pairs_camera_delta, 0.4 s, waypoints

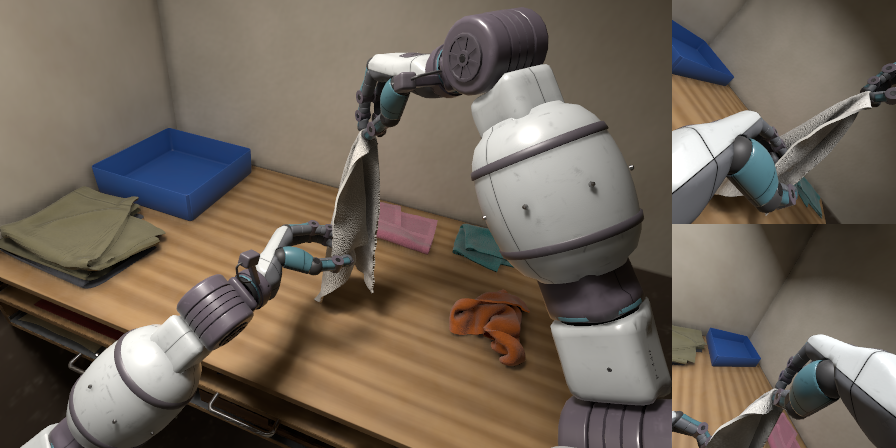R 61 -161 658, -24 54 81, -34 -82 45, 0, tips 29 50 152, 31 71 155, 6 53 150. L 3 46 733, 93 1 37, 29 58 -76, 45, tips 21 -25 153, 30 -91 155, 6 -91 154. Base. Camera 683, 9 -81 -58

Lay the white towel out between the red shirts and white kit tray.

R: position x=+0 y=+0 z=+0 rotation rx=+0.0 ry=+0.3 rz=+0.3 thumb thumb_x=-3 thumb_y=+31 thumb_z=-15 index index_x=-2 index_y=-23 index_z=-10 middle middle_x=+1 middle_y=-2 middle_z=-1 | L: position x=+7 y=-1 z=+2 rotation rx=-0.3 ry=+0.1 rz=+0.5 grip=-7 thumb thumb_x=+0 thumb_y=-5 thumb_z=+0 index index_x=+0 index_y=+5 index_z=+0 middle middle_x=+0 middle_y=+4 middle_z=+0 | base forward=+0 left=+0 turn_left=+0.0
